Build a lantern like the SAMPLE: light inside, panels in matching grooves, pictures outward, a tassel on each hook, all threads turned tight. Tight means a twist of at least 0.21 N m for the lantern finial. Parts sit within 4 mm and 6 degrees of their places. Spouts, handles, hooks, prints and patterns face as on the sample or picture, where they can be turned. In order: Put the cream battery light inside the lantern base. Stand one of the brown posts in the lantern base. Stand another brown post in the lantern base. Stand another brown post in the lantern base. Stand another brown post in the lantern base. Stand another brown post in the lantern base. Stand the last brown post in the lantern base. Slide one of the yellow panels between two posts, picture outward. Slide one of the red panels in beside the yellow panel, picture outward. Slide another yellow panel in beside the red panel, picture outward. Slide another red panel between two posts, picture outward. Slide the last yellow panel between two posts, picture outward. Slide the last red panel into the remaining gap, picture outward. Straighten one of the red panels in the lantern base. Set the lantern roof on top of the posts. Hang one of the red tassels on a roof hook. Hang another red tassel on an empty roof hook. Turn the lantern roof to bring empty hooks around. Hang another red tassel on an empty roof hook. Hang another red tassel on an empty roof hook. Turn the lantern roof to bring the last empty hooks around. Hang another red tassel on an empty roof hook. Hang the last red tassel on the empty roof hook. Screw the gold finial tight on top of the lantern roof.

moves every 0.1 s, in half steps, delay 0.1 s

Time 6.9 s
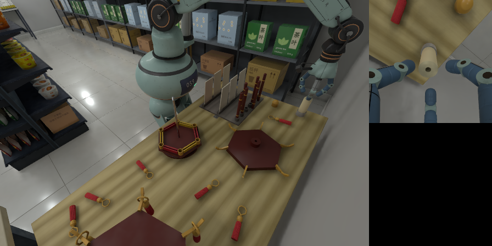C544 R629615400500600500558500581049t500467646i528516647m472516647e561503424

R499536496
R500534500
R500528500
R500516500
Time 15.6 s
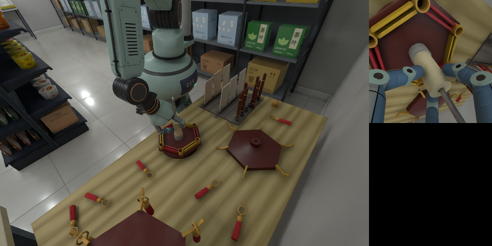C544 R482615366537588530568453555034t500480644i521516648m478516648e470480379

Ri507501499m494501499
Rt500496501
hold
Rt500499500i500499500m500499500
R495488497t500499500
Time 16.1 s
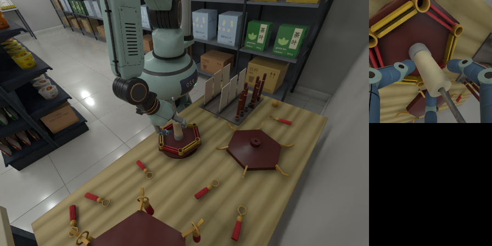C544 R482615365537588530568453555052t500467646i530518647m470518647e470480379

R486470490
R479452483
R475444481
R475438479
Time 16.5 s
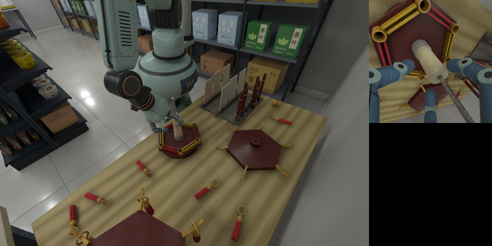C544 R478606362537588530569453555052t500466646i530517647m470517647e469475384

R474436477
R477446481
R484462486
R491478491
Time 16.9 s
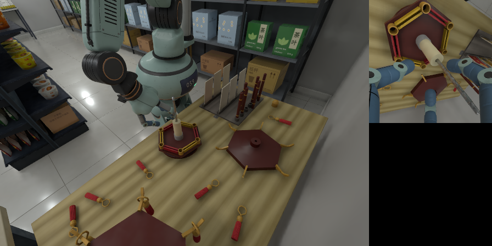C544 R474594358537588530569453555052t500466646i530517647m470517647e468469389

hold
hold
R500478502t500502500i498499500m503499500
R502452502t500512500i489494500m511494500
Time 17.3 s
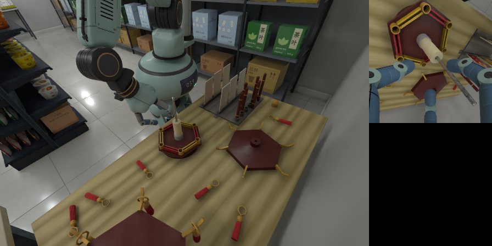C544 R473591358537588530569453555052t500467646i529517647m471517647e468468390

R511428504496500503500t500508498i489494496m511493496
R524418511495500507500t500503500i496498500m504498500
R546430522493500509500t500502500i497498499m503498499
R567452531493500509500t500515495i484490492m517490492
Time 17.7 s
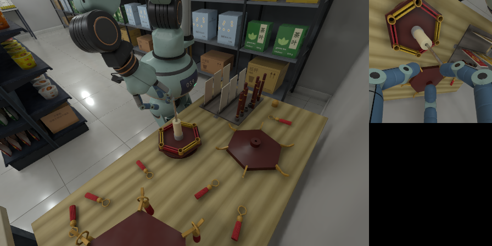C544 R478576360532591526571458557034t500474646i521512646m479512646e474457403

R580480537493500509500t500503501i498499501m502499501
R589498541492500511500t500505499i493496498m507496498
R593506543492500511500t500512495i485492492m515492492
R593510543491500509500t500497501i504503502m495503502
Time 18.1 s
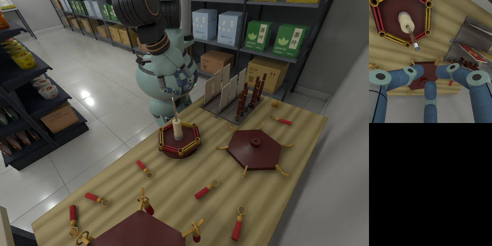C544 R497574369524595520574468559011t500484644i511506642m490506643e485451416

R591510543491500509500i508505504
R591510543491500509500
R591512543491500509500
R591514543491500509500
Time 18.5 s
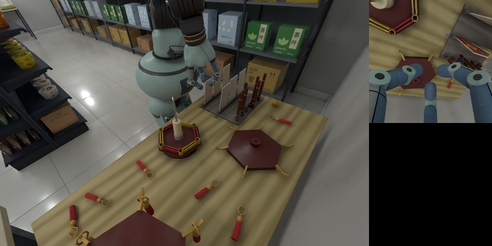C544 R517576378516598513576479561027t500478646i518511646m482510646e493449424

R591518541491500509500
R589524539491500509500
R585536540491500509500
R582544538491500509500
